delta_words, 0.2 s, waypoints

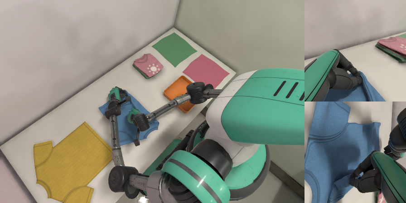R 27 938 378, 48 80 37, -87 36 35, 0, tips 14 40 125, 17 51 126, 7 45 63, -10 43 56, -22 41 51. L -80 956 553, 42 76 50, 54 23 -81, 0, tips 16 -38 126, 17 -52 126, 6 -45 62, -10 -43 56, -22 -42 51. Base. Camera 992, 9 88 46, 100 -10 0

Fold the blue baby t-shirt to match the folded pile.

R left 4 down 15 near 5 tipaway 1 tipright 1t504522491i504478490m500500500r500500500l501500500 L left 2 down 4 near 2 tipaway 2 tipright 2t501476490i504522490m500501501r499500499l501500501 B500500500
